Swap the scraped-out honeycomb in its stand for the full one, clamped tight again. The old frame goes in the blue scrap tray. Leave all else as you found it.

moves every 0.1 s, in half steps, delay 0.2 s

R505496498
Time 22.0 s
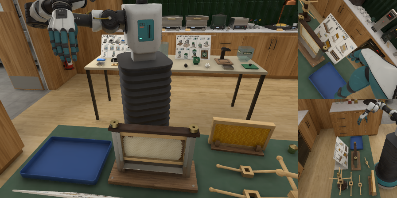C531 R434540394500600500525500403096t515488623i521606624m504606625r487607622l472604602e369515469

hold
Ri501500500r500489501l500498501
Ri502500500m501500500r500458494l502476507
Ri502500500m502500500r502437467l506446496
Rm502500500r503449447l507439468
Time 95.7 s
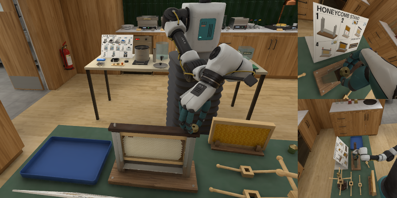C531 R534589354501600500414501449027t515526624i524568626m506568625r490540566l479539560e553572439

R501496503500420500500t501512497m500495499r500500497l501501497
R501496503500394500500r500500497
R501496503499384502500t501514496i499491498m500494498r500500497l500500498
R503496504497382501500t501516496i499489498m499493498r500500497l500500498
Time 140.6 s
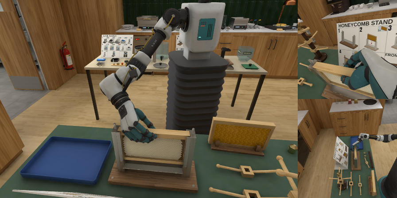C531 R501598358574567493491500400019t515530624i520564626m504564625r487556621l472558609e480580465

hold
R503480504
R503462504
R503440504
R502428505
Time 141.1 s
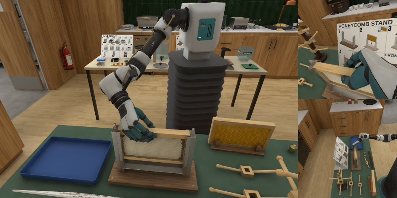C531 R501597358574567493491500400019t515530624i520564626m504564625r487556621l472558609e480580465

R502416505
R503406504
R501400503
R503402504
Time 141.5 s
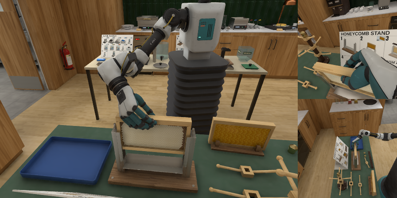C531 R501582358574567493491500400019t515530624i520564626m504564625r487556621l472558609e477576463

R503402504
R504408502
R502424501
R501442503
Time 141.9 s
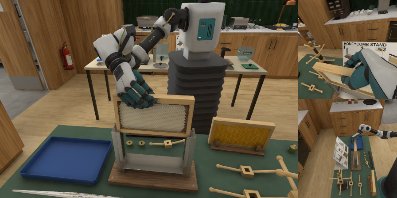C531 R501562358574567493491500400019t515530624i520564626m504564625r487556621l472558609e475569459

R501466503
hold
Rt502528489r501498500
hold
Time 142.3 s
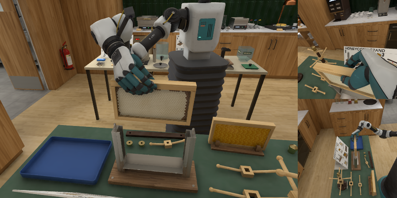C531 R500553358574567493491500400019t515530624i520564626m504564625r487555621l472558609e475565455

hold
hold
R505496503
hold
hold
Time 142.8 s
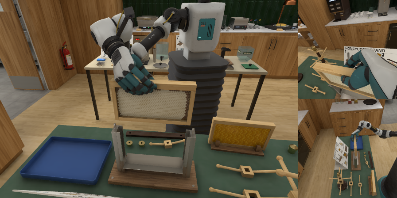C531 R500553358574567494491500400019t515530624i520564626m504564625r488556622l472558609e475565454

hold
B500499500
B499494500
R501496503 B498488500
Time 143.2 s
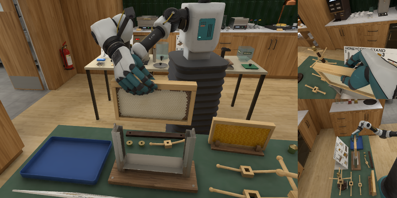C531 R501553358574567494491500400019t515530624i520564626m504564625r488556622l472558609e475565454

B497482500
B497476500
B496470500
B495465500
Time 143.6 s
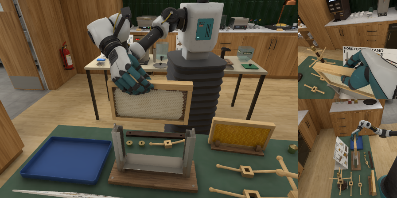C531 R497553359574567494491500400019t515530624i520564626m504564625r488556622l472558609e470565455

B494461500
B494457500
B494455500
B494454500
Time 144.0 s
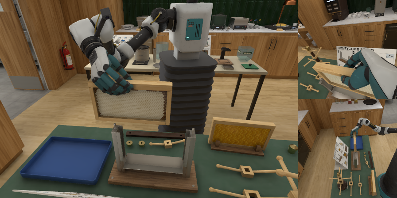C531 R482553359574567494491500400019t515530624i520564626m504564625r488556622l472558609e456565455

B493453500
B493454500
B494455501
B494457501
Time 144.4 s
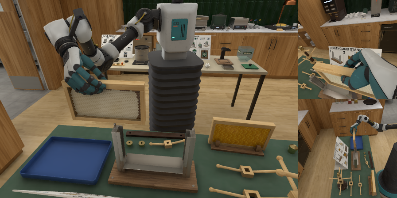C531 R465553360574567494491500400019t515530624i520564626m504564625r488556622l472558609e437565456

B494460500
Rt501527489m500491496 B495464500
B496469500
B496474500
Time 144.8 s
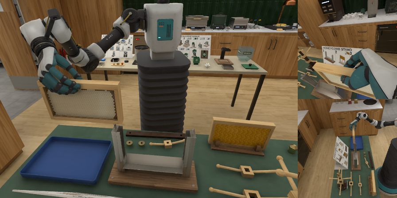C531 R444553361574567494491500400019t515530624i520564626m504564625r488556622l472558609e419565457

B497479500
B498486500
B499492500
hold
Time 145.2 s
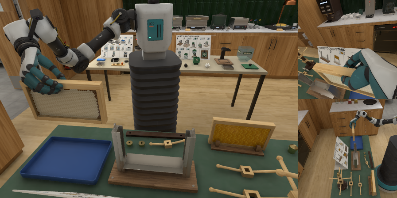C531 R433553361574567494491500400019t514529624i520563626m504564625r488556622l472558609e407565457

hold
hold
hold
hold
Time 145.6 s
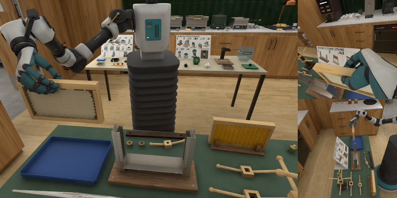C531 R431553361574567494491500400019t514529624i520563626m504564625r488556622l472558609e405565457

R491518509493500501500
R485542515486500501500t503528490i500480493
R479568523478500502500
R475578525474500502500
